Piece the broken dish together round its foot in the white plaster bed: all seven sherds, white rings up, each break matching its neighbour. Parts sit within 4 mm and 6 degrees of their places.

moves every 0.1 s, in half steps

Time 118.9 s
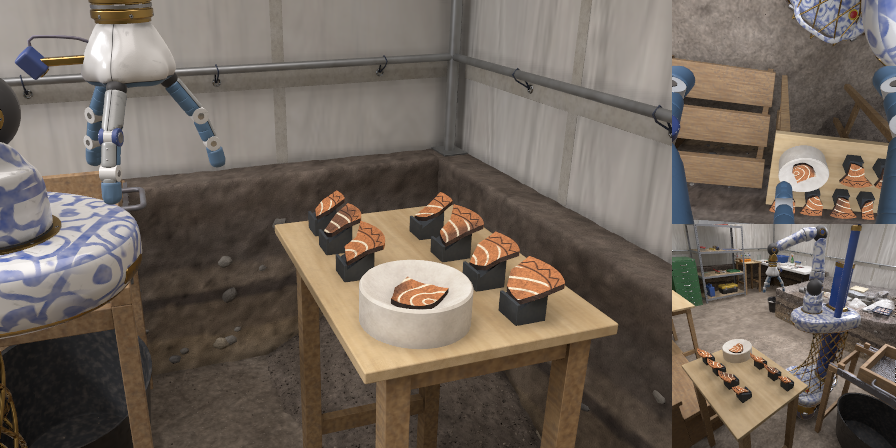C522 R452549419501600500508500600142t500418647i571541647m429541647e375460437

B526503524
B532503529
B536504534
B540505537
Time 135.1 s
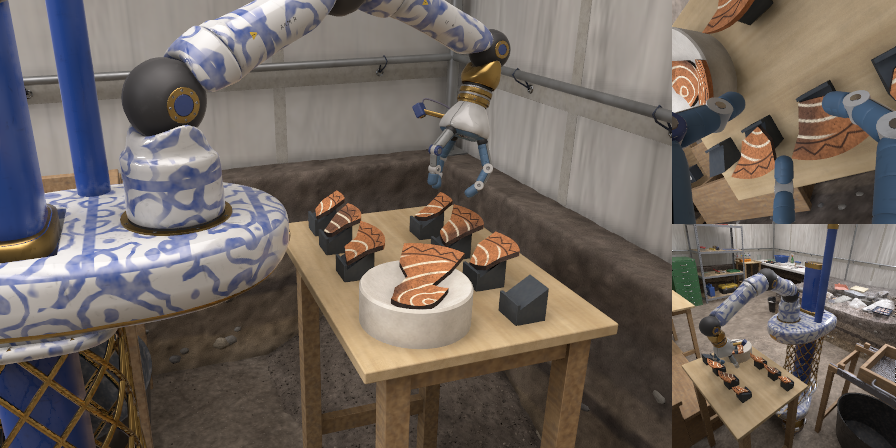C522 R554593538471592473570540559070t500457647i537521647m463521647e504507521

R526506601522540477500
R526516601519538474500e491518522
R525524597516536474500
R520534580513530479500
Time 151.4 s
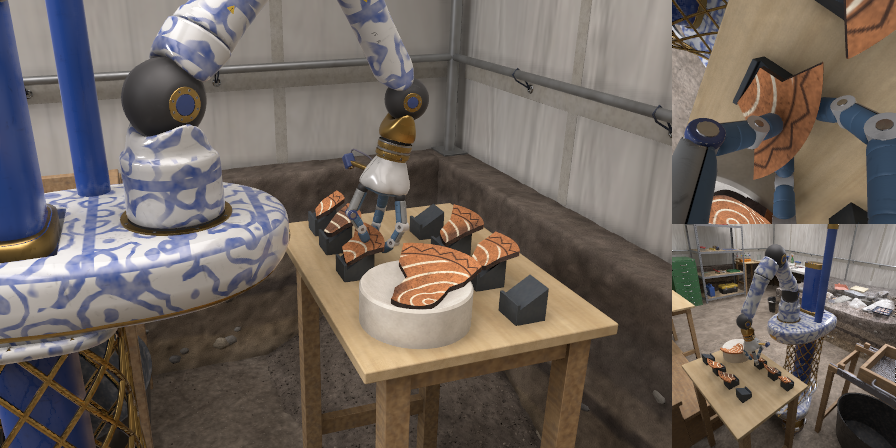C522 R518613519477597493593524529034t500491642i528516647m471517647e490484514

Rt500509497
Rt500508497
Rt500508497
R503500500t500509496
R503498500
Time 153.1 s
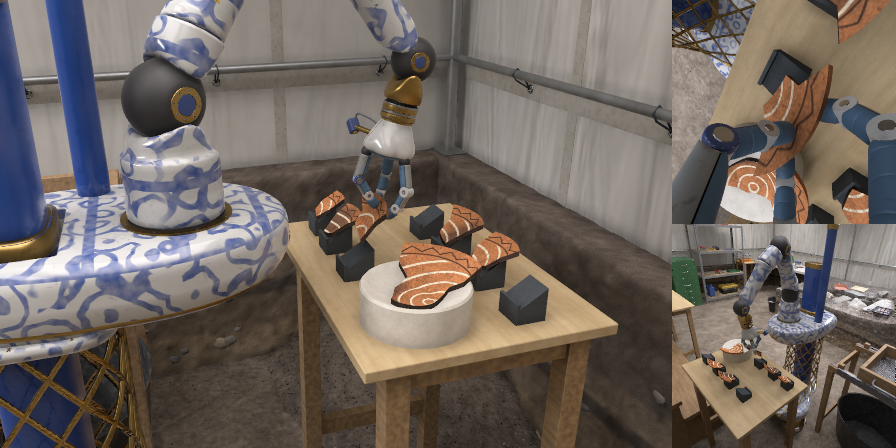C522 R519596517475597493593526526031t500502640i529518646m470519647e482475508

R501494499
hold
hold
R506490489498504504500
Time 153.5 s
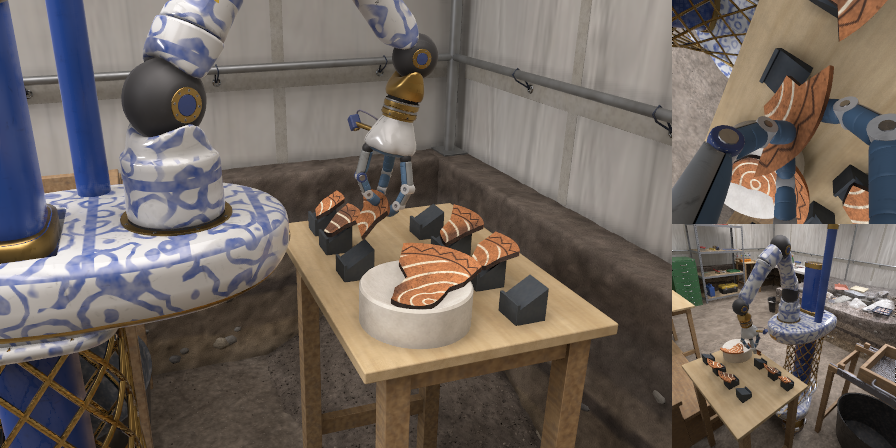C522 R519595517475597493593526526032t500502640i529519646m470519647e481475508

R515482475498510507500
R527480461498516510500
R537480446497522514500
R548484428498530518500
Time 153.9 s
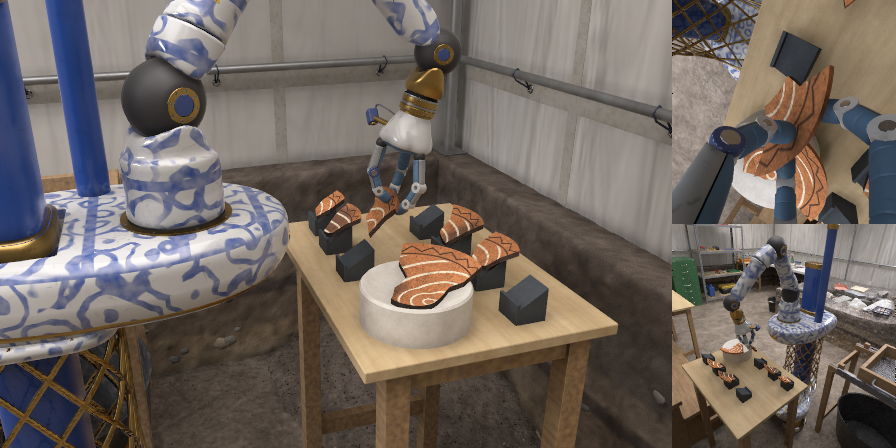C522 R524591509467594495593533514032t500502640i529519646m470519647e486476505

R557490414499536523500
R563496406501540524500
R564500402501540524500
R564506402503540524500
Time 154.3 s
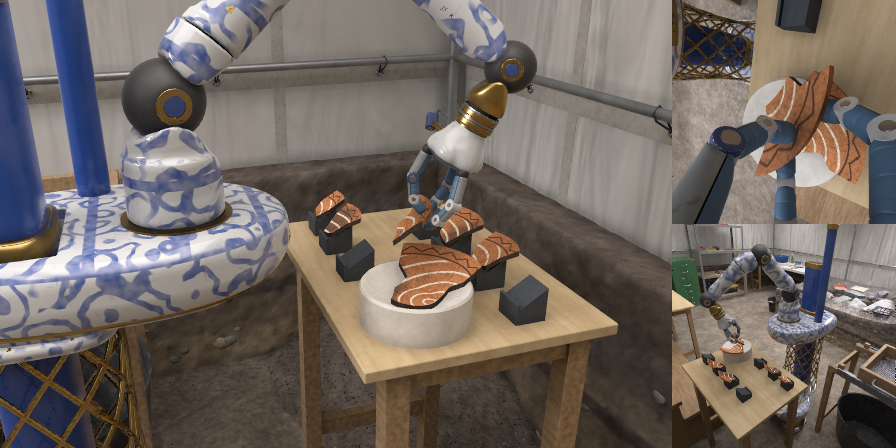C522 R537590489451587507586550488032t500502640i529519646m470519647e503487496

R561514402505540523500
R560528406506538521500
R552542416508534520500
R536550439505524514500e547592439
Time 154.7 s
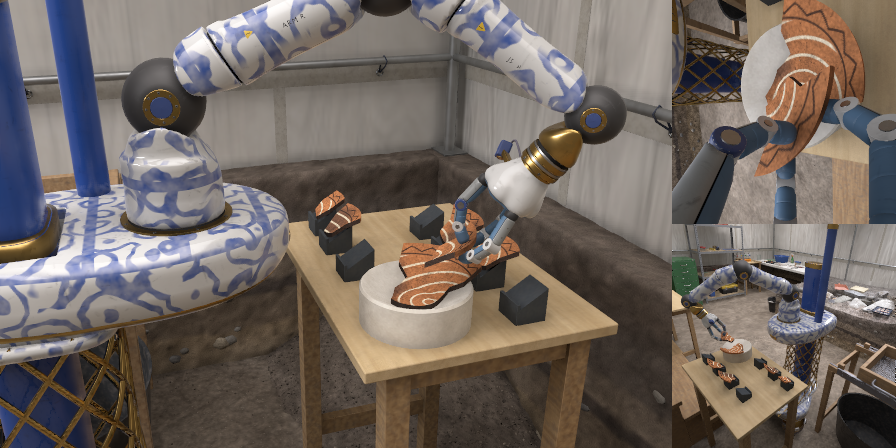C522 R550595469441576527570565469032t500503640i529519646m470519647e521507478

R520548465504514507500
R510536485503508503500
R506524492
hold
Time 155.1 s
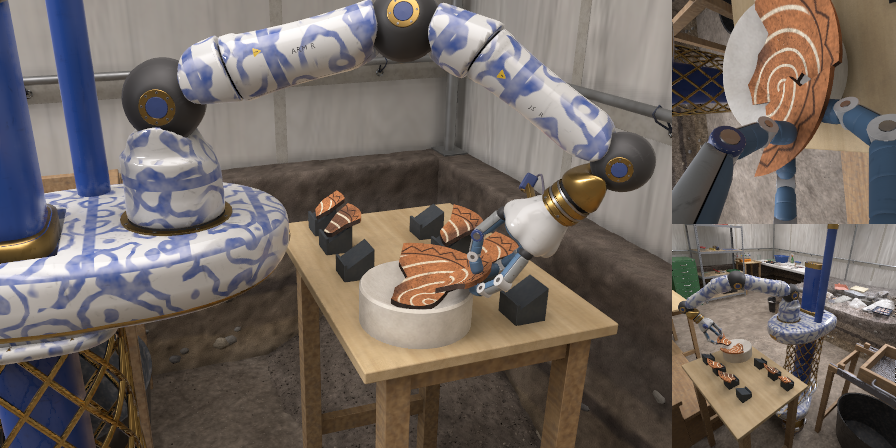C522 R553603464440573533564568465032t500503640i529519646m470519647e525518472

R501502501
hold
hold
R499506501495504494500
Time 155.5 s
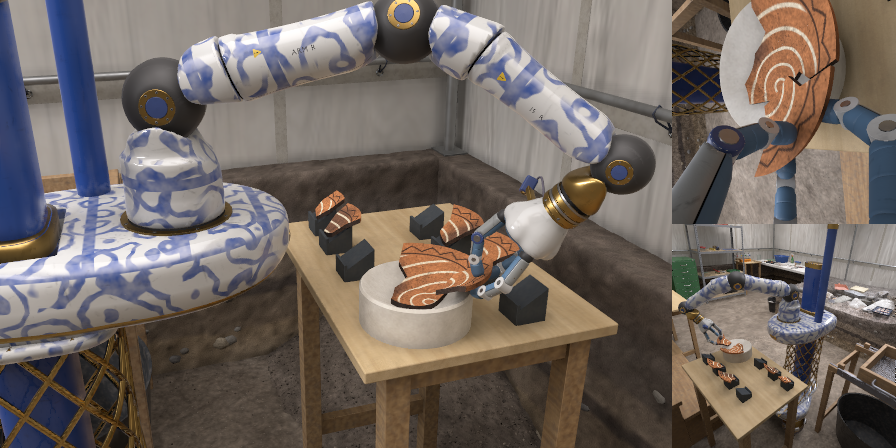C522 R553604464440573533565568465032t500503640i529519646m470519647e525519472

R496514501493506490500
R494516503496504493500
R496516504
R497514506
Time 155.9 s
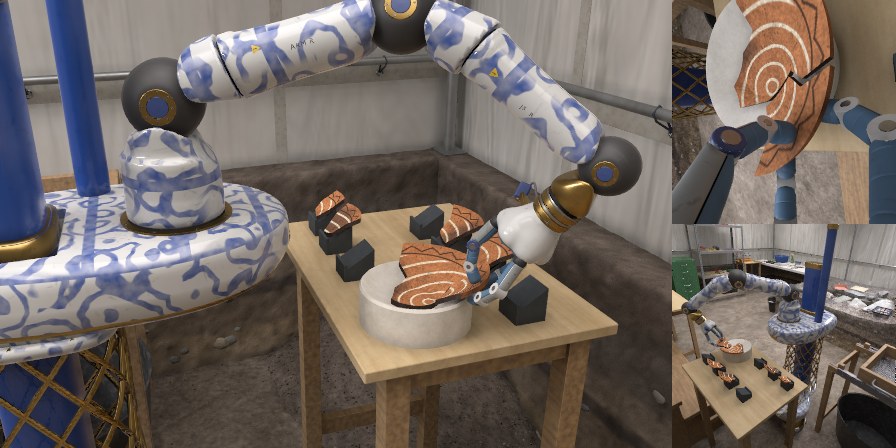C522 R552607465445577532566564461032t500503640i529519646m470519647e524516474

R497512506
R497508506
R497506506
hold
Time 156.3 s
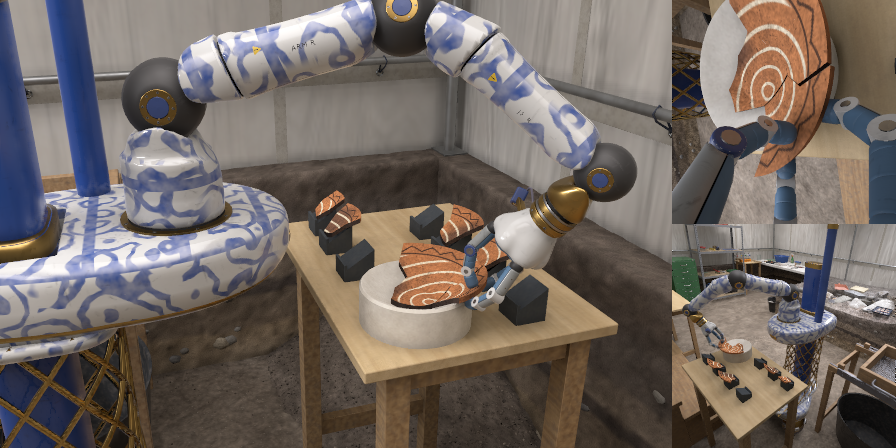C522 R552609466445577532567564461032t500503640i529519646m470520647e524517474

R499500501
hold
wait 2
Rt500490507i506504500m494504500
Rt500491505
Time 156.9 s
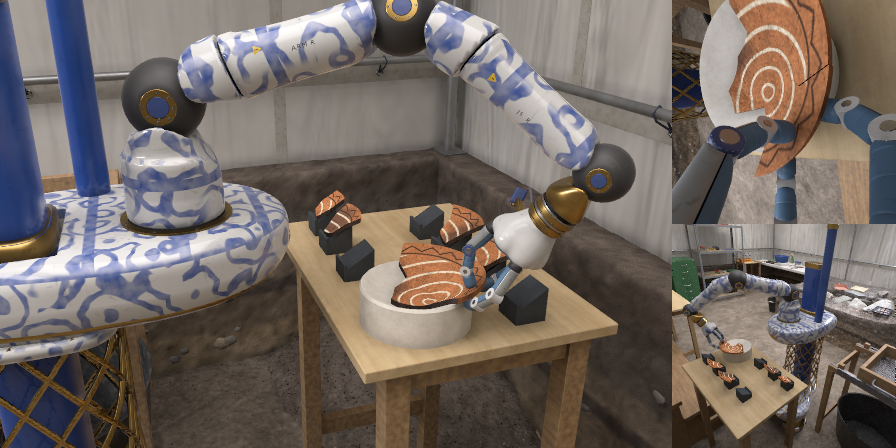C522 R552609466445577532567564461035t500499643i531520647m468521647e524517475

Rt500494502i507504500m493504500
Rt500494501i506502500m493502500
Rt500494501i504500500m497500500
Rt500494501i502499500m499499500
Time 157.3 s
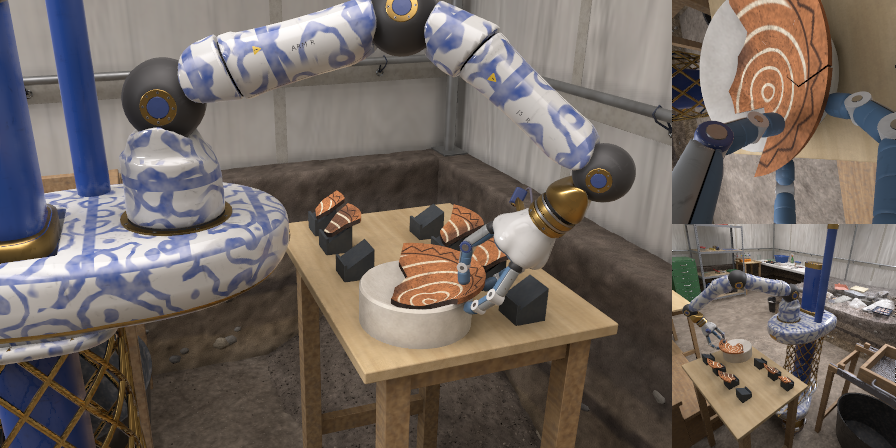C522 R552609466445577532567564461049t500491645i537523646m462523647e524516475

Rt500494501m501498500
Rt500494500
Rt500495500
Rt500494500
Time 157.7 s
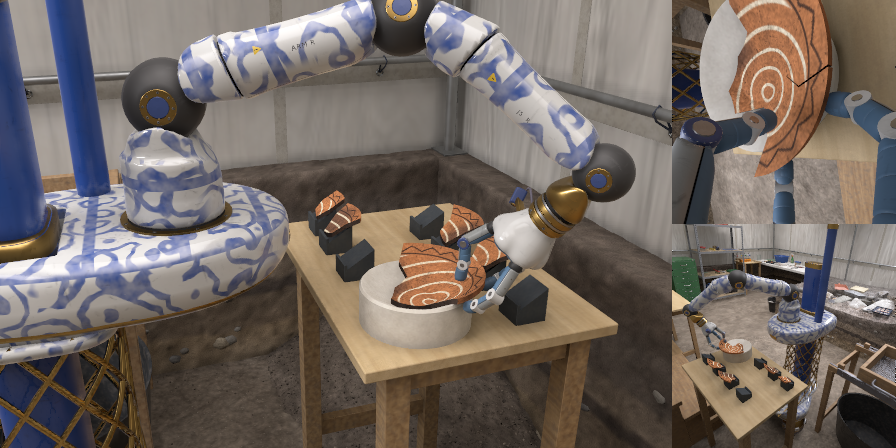C522 R552609466445577532567564461052t500484645i538522646m462522647e524516475

Rt500493500
Rt500493501
R501500499t500484501i493496500m507496500
R507500496t500480501i498498500m502499500
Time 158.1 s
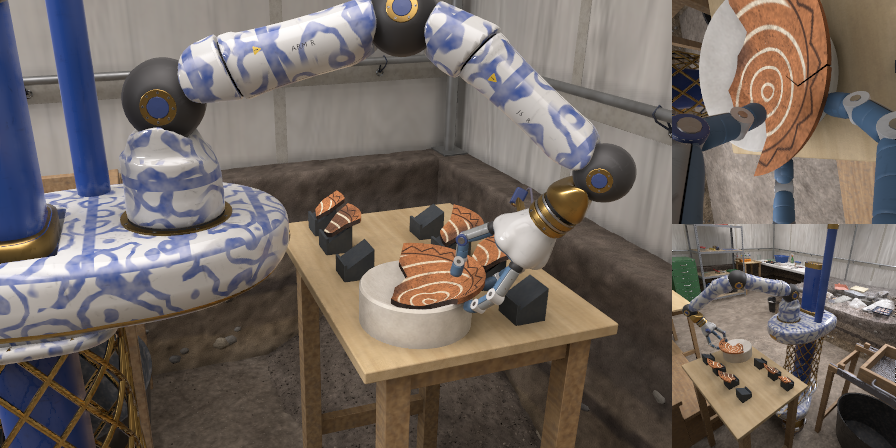C522 R552609466445577532567564461057t500472646i535521647m465520647e524517474

R514500492t500482501i501500500m499500500
R520494487t500489500
R526482484
R523458489499498499500m499501500
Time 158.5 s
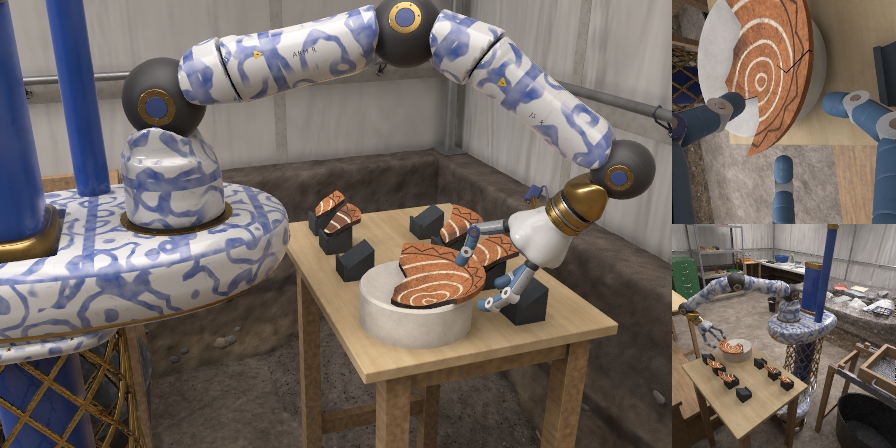C522 R557607463445577532567564461069t500457646i537521646m463521647e525520472

R518440502497494497500
R523438533495482488500
R530450565491470478500
R532468587490462471500
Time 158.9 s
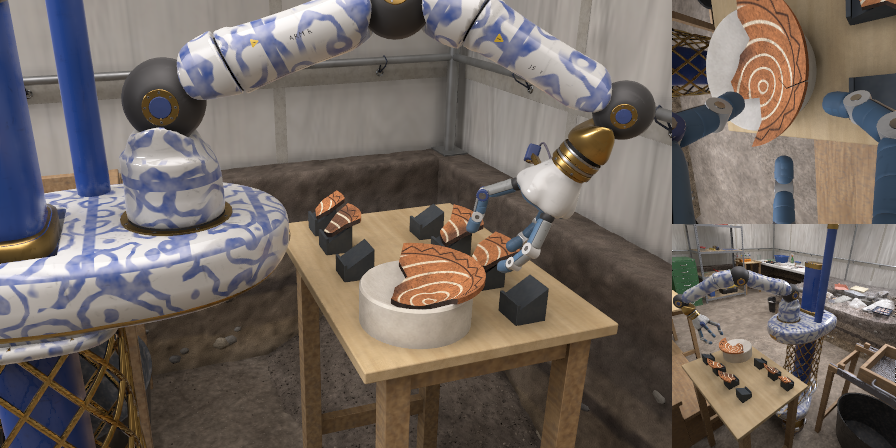C522 R563595472450585519579553470070t500457646i537521646m463521647e522511479

R533484595491456470500
R535494596493454469500e469470581
R535500596496454466500e466472578
R532508596498456466500
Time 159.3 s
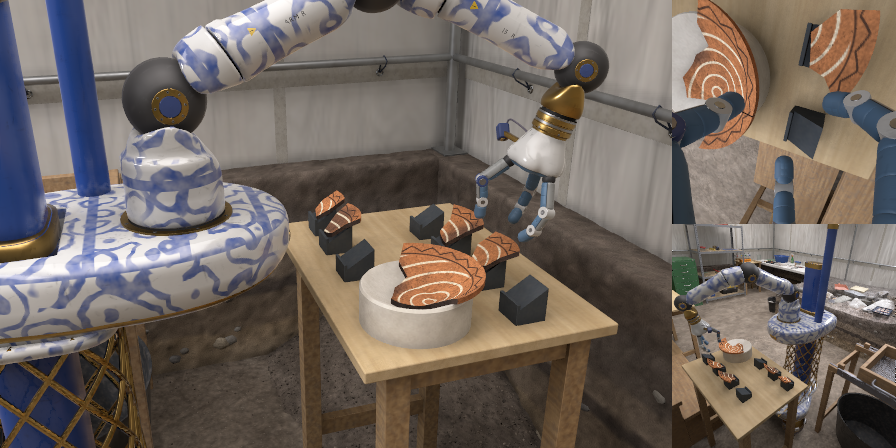C522 R571594493470595500595530499070t500457646i537521646m463521647e516504496

R532518590503458468500
R526530572502464473500
R518538552504474480500
R512534533505484487500
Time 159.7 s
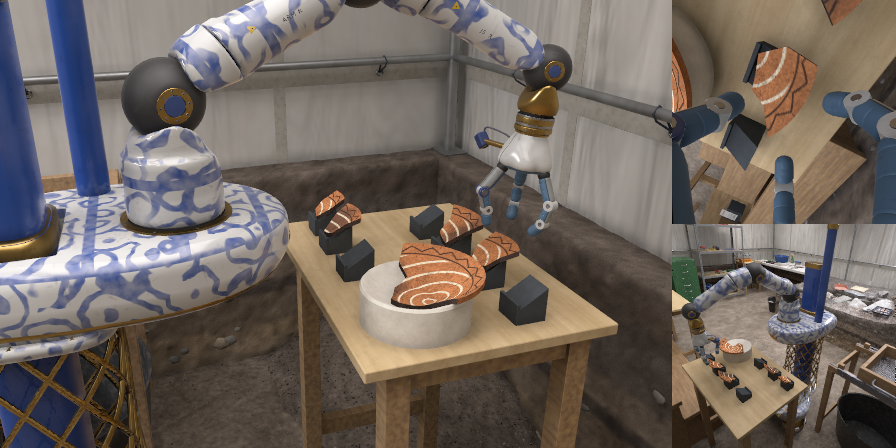C522 R576601508487599497596513523070t500457646i537521646m463522647e512503505

R506524519503492492500
R503512509502496496500
hold
hold
hold
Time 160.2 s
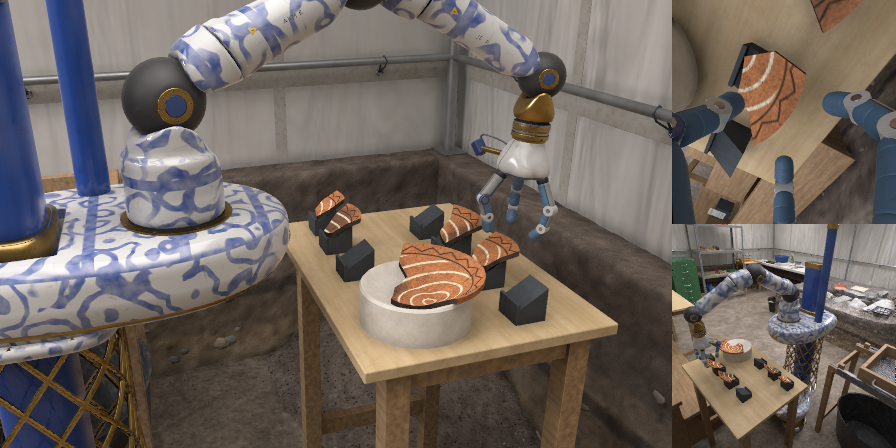C522 R577604509490599498596511526070t500457646i537521646m463522647e512504506

hold
R504510502497500506500t500502500i498499500m502498500
R507524502495502510500t500508500i496498500m504497500
R507534502492502512500t500510500m504497500
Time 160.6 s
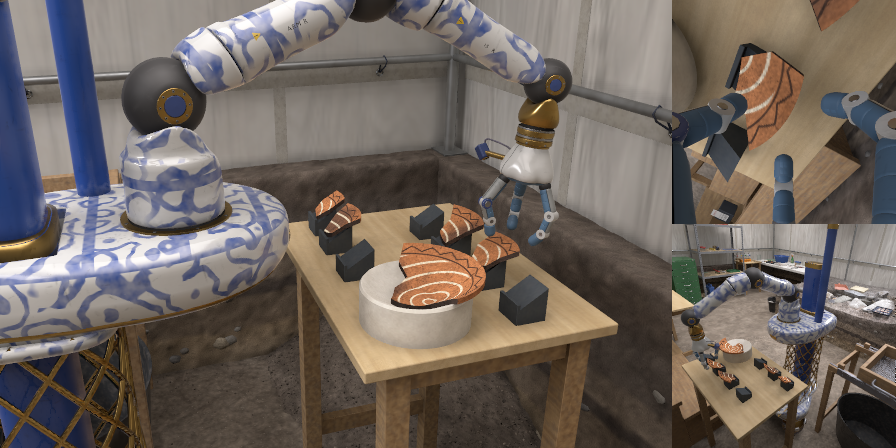C522 R578607509485599495596516525064t500461646i535520647m465520647e514508506

R503534500492500512500t500505500i496498500m505498500
R493528498494500511500t500504500i496498500m505498500
R483522497496500507500i496498500m504498500
R479512495t500501500i498499500m502499500
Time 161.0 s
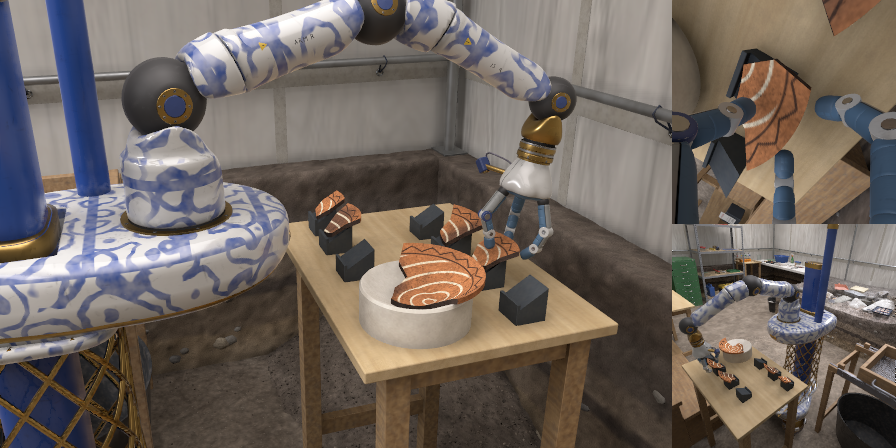C522 R576613509478597491594524524053t500466646i531518647m470517647e517516507

R479504495t500506499i493496498m507496498
R486502497t500501500i499499500m502499500
R492502497t500499500i499499500m499500500
Rm497501501
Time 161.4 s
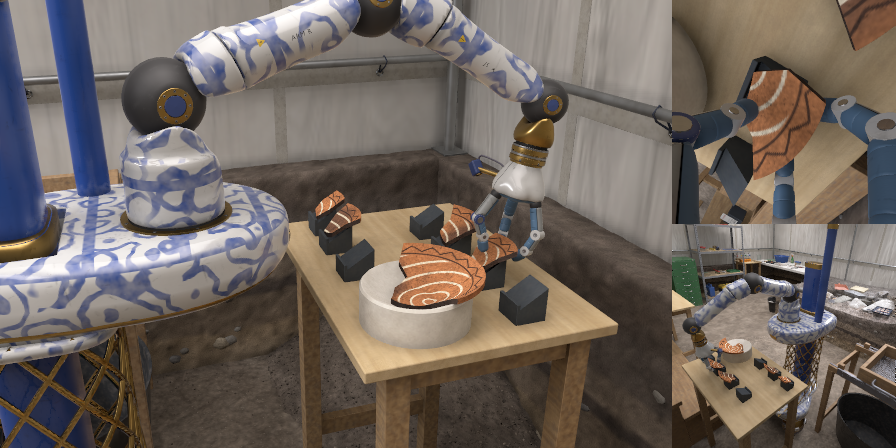C522 R573613508478597491594523524049t500468646i529517646m472516646e516514508

hold
hold
hold
Rt500506501
hold
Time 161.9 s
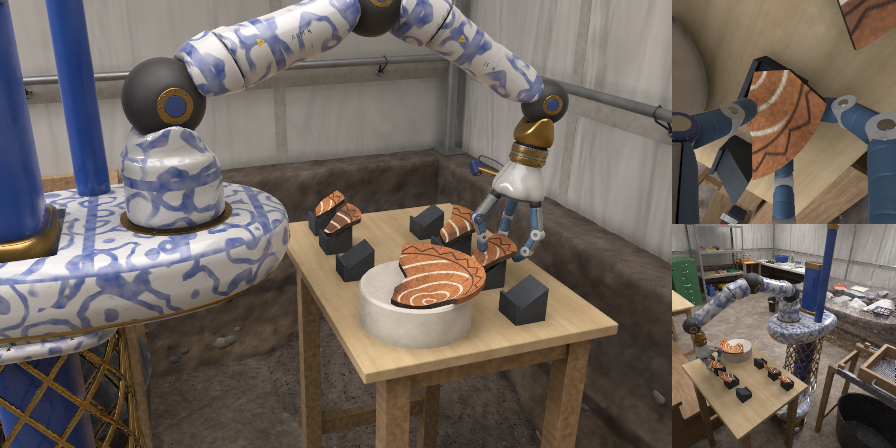C522 R573613508478597491594524524049t500469647i529517646m471516647e516514508

Rt500510499
Rt500511497
Rt500511497
Rt500510497
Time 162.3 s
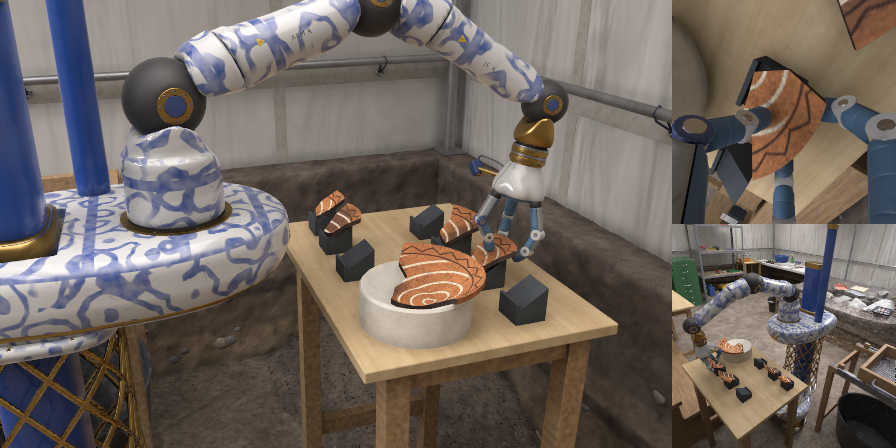C522 R573613508478597491594524524041t500482644i529517646m471516647e516514508

Rt500509498
Rt500509498
Rt500509497
Rt500509497
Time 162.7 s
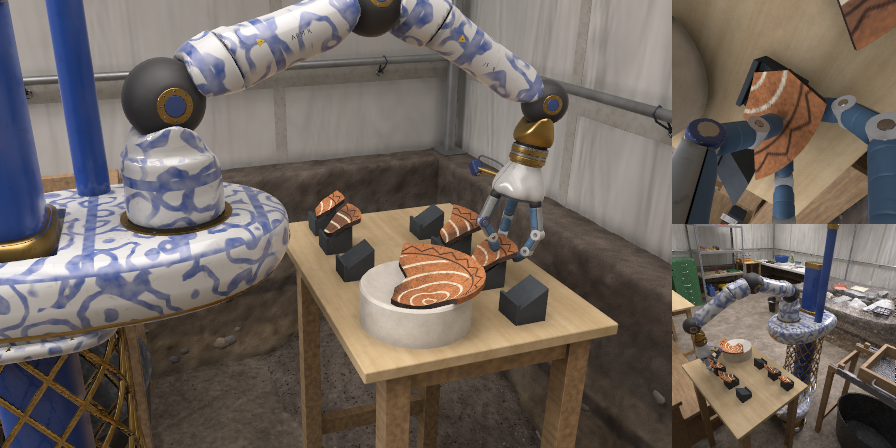C522 R573613508478597491594524524034t500492642i529517646m471517647e516514508

Rt500509497
Rt500508497
R501500501t500508497
R501496501t500509496
R503492500500500500500
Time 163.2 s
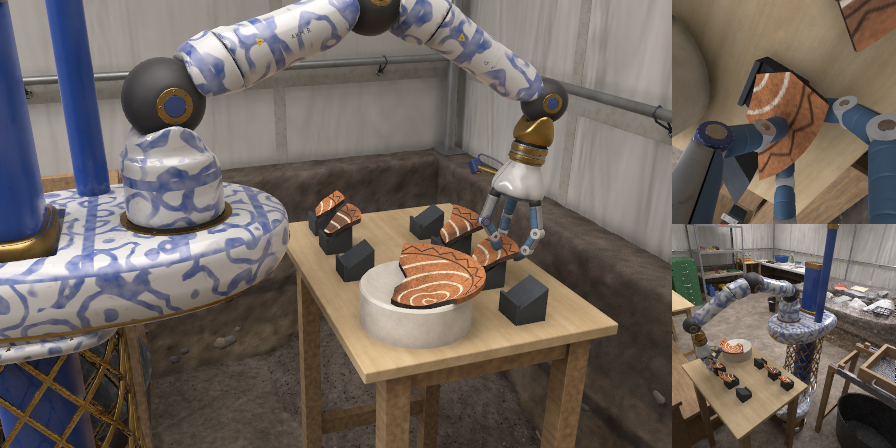C522 R573613508478597491594524524033t500496642i529518647m471518647e515513508

R503488500t500507496m501498499
R500486500t500504498i499497500
R500480500t500504498
R500476500
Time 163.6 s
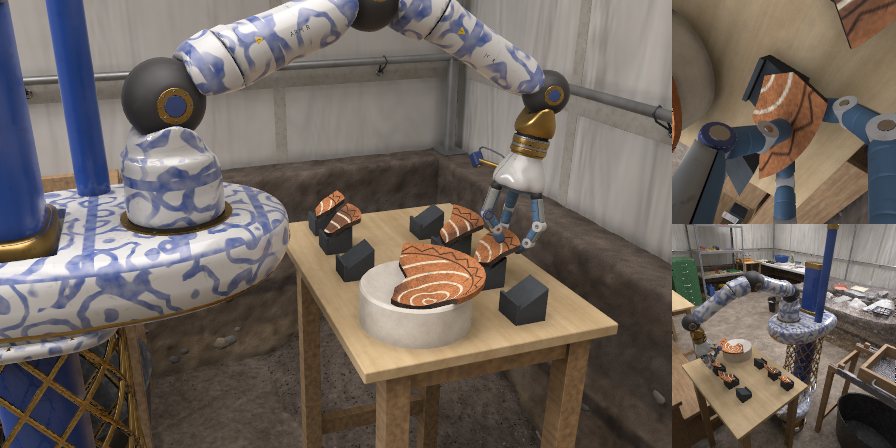C522 R573609508478597491594524524030t500498641i529518647m471518646e515512507

R499470499500502500500
R497464497500504500500
R497460494500504503500t500504498
R497456494500504503500t500505498
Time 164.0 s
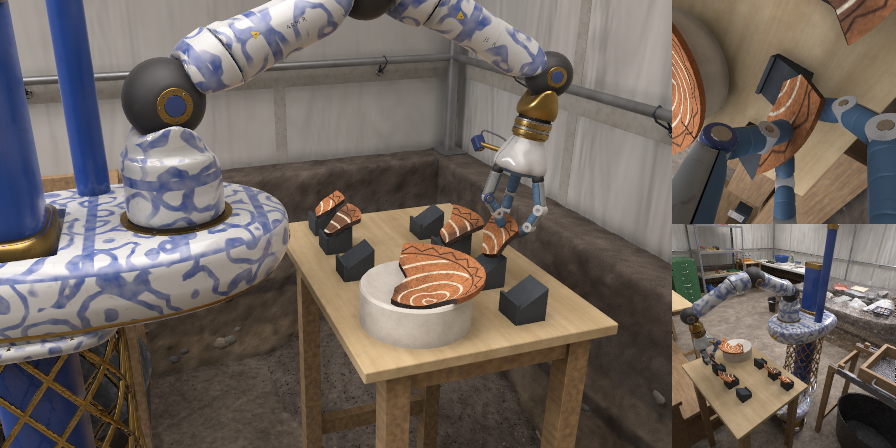C522 R573601507477597491595525522029t500500641i529517647m471518646e513507506

R496460493500506503500t500506497
R493468493500508503500
R496482493t500506497
hold
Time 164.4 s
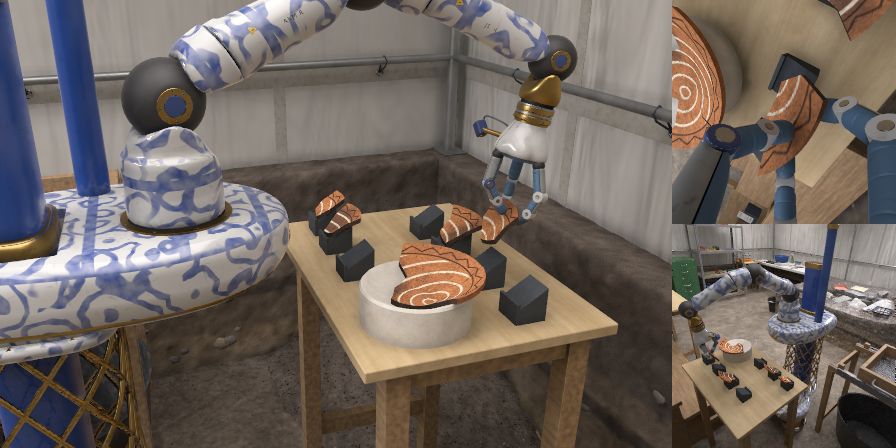C522 R571596506475597492595526518030t500501641i529518647m471519646e512504505

R500498500
hold
R500498500500502500500
R495490491500508503500
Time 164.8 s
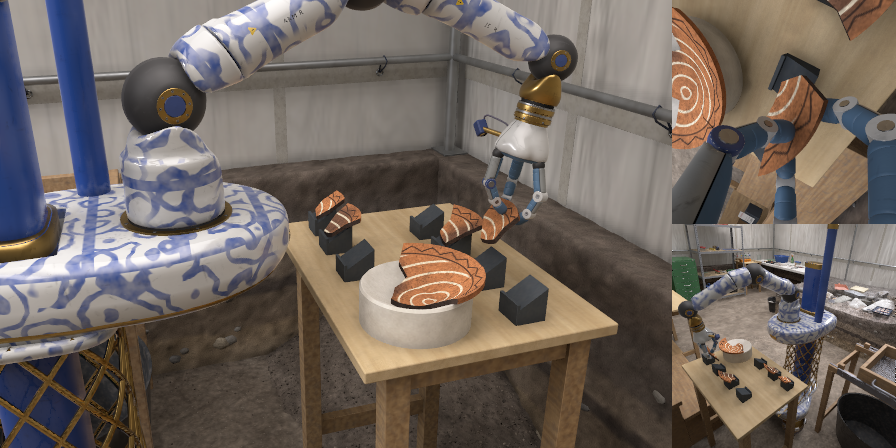C522 R571595506475596493595526516031t500502641i529519647m471519646e512504505

R487484480498516504500
R478480468500528508500
R472482461500536511500e499486482
R465486448502546514500e499484476
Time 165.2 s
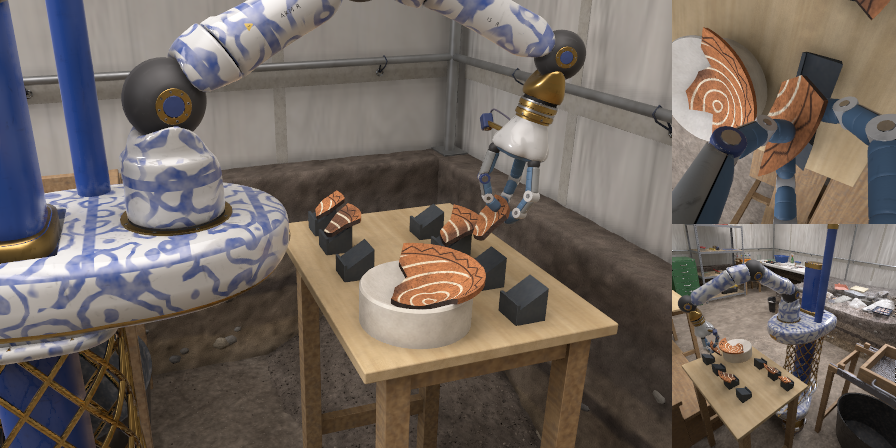C522 R566591499467595499594532494031t500502641i529519647m471519646e512501502

R458488438504554516500
R456490432505558517500
R453494432507560516500
R453498432509560516500
